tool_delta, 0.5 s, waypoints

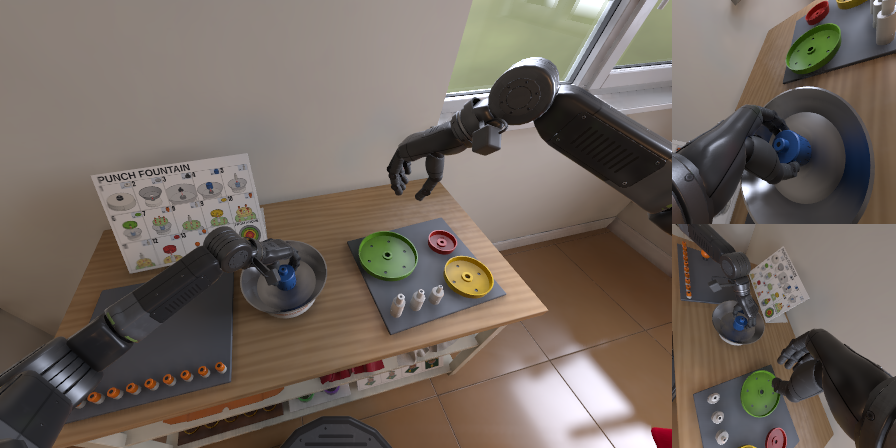R 140 326 401, 0 100 0, -87 0 50, 23, tips 15 28 124, 21 65 125, 4 66 125, -12 66 121, -27 68 109. L -139 614 406, -1 100 0, -61 -1 -79, 48, tips 16 -15 124, 24 -78 125, 6 -78 125, -10 -42 56, -22 -41 51. Base. Head 0 46. Camera 1459, 0 72 69, 100 0 0

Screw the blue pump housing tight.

R500500500500500500501i500500501m500500500r500500500l500500500 L499500500501501612485t501480496i500511499m500511497r500500500l501501501
